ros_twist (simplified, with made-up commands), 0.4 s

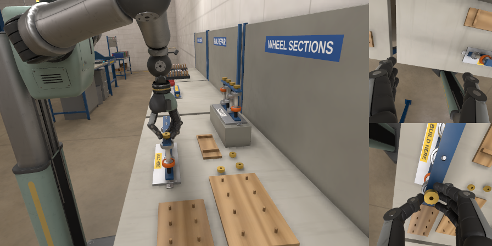R 383 -173 178, 1 0 -100, 96 27 1, 25, tips 0 -20 145, 23 14 145, 0 22 147, -23 16 145. L 425 330 302, 1 0 -100, 0 -100 0, 126, tips 0 76 145, 23 -74 147, 0 -74 147, -23 -74 147. Base. Camera 332 -915 488, 15 93 -35, 98 -17 -5

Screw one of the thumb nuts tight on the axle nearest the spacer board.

right_twist: {linear: {x: 0.000, y: 0.002, z: 0.001}, angular: {x: -0.02, y: 0.00, z: 0.59}}
right_gripper: {position: 0.029}
right_thumb: {thumb_x: 0.000, thumb_y: -0.008, thumb_z: 0.001}
right_index: {index_x: 0.000, index_y: 0.007, index_z: 0.000}
right_middle: {middle_x: 0.000, middle_y: 0.010, middle_z: 0.001}
right_ring: {ring_x: 0.000, ring_y: 0.007, ring_z: 0.000}
left_twist: {linear: {x: 0.000, y: 0.001, z: 0.000}, angular: {x: 0.00, y: 0.00, z: 0.00}}
left_gripper: {position: 0.126}
left_thumb: {thumb_x: 0.000, thumb_y: 0.000, thumb_z: 0.000}
left_index: {index_x: 0.000, index_y: 0.000, index_z: 0.000}
left_middle: {middle_x: 0.000, middle_y: 0.000, middle_z: 0.000}
left_ring: {ring_x: 0.000, ring_y: 0.000, ring_z: 0.000}
cmd_vel: {linear: {x: 0.000, y: 0.000}, angular: {z: 0.000}}
